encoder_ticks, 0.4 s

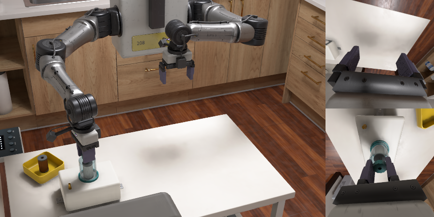R joints 95 43 -103 56 98 -84 -89, 656 -430 164, 0 0 -100, -98 -19 0, 30. L joints 96 11 -82 99 98 -98 89, 447 -44 269, 0 0 -100, 0 100 0, 94. Torso joints 418. Camera 1834 -618 1064, -80 30 -53, 34 94 1
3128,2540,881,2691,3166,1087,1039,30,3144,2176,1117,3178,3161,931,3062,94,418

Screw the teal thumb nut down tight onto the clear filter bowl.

3119,2540,889,2691,3159,1091,1612,20,3139,2177,1112,3180,3155,935,3062,94,424
